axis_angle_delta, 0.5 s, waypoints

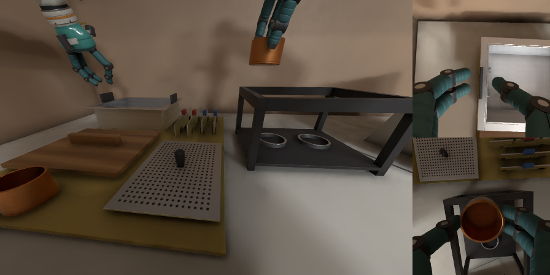R 463 -183 226, 5 17 -98, 96 -29 0, 48, tips 0 -33 145, 12 32 146, -12 32 147. L 747 233 154, 41 -12 -91, -30 -96 0, 28, tips 0 23 145, 12 -22 146, -12 -22 146. Base. Camera 191 -17 177, 89 -17 -43, -19 -98 0

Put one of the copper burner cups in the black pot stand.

right position: 0.2 -5.3 -6.3; rotation: -0.66 0.38 0.64 0.4; gripper: 3.3; thumb: 0.0 1.6 -0.4; index: 0.0 -1.2 -0.3; middle: 0.0 -1.3 -0.3
left position: 0.0 0.0 0.1; gripper: 2.8; thumb: 0.0 0.0 0.0; index: 0.0 0.0 0.0; middle: 0.0 0.0 0.0
